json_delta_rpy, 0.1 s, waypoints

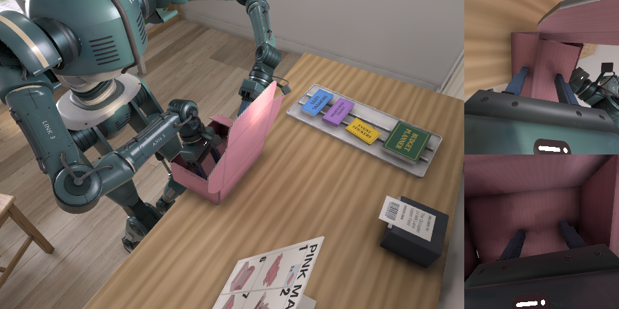R 402 -36 17, 35 4 -94, 10 -99 0, 69. L 420 113 90, 6 -73 -68, -11 -68 73, 55. Base. Camera 753 -505 744, -34 57 -75, 85 52 0

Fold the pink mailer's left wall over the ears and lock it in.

{"right": {"position": {"x": 2.7, "y": -3.4, "z": -11.7}, "rotation": {"roll": 0.1, "pitch": 0.5, "yaw": -0.1}}, "left": {"position": {"x": 14.1, "y": -7.8, "z": -6.0}, "rotation": {"roll": 13.7, "pitch": -10.8, "yaw": 1.6}}, "base": {"forward": -0.3, "left": 0.1, "turn_left": 0.0}}
